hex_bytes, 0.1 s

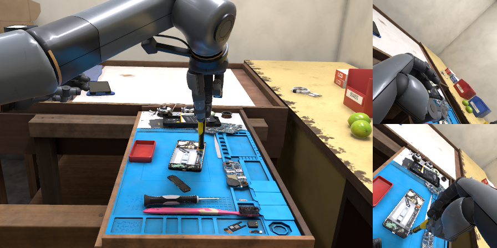R 35 220 645, 5 100 7, 12 -7 99, 4, tips 17 35 123, 24 55 124, 6 56 124, -14 43 56. L -231 203 742, 100 6 -6, -6 5 -100, 42, tips 17 -17 124, 26 -76 124, 6 -75 124, -13 -41 66. Camera 353, 1 36 93, 100 -3 0

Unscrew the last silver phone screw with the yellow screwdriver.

8028058018167E1A30FFF8028217F98007F37FB8007EE7F2800800800800800800800800800902800800800800800800800800800800800800
